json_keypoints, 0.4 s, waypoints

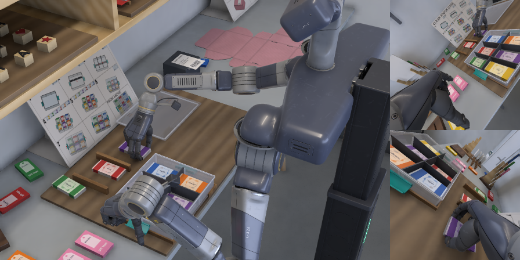R 578 6 27, 0 0 -100, 1 100 0, 46, tips 15 13 124, 24 74 125, 6 74 125, -10 40 64, -21 39 58. L 342 404 175, 0 0 -100, -94 34 0, 71, tips 15 12 123, 15 -106 124, 6 -44 74, -10 -41 66, -21 -39 59. Base. Camera -250 1098 1188, 39 -68 -62, -87 -50 0
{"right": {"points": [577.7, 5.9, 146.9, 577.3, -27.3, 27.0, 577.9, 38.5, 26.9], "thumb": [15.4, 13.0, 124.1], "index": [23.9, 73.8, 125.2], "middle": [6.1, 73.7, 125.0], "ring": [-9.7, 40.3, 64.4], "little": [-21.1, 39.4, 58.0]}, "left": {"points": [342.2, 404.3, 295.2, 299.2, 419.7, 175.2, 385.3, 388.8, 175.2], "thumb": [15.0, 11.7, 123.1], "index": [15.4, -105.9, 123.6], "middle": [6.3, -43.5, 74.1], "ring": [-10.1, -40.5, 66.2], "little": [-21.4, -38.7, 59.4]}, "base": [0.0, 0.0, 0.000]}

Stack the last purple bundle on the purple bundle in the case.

{"right": {"points": [564.4, 14.5, 190.1, 561.5, -11.5, 70.2, 562.0, 39.3, 70.0], "thumb": [16.2, 24.9, 123.4], "index": [22.9, 67.8, 124.2], "middle": [6.0, 66.8, 123.5], "ring": [-9.7, 40.2, 60.5], "little": [-20.0, 40.4, 54.6]}, "left": {"points": [342.0, 404.3, 295.3, 299.2, 419.6, 175.2, 385.0, 388.8, 175.3], "thumb": [14.9, 11.9, 123.4], "index": [15.7, -105.4, 123.6], "middle": [6.3, -43.8, 73.6], "ring": [-10.1, -40.6, 66.1], "little": [-21.1, -38.7, 59.5]}, "base": [-0.1, -0.1, 0.000]}
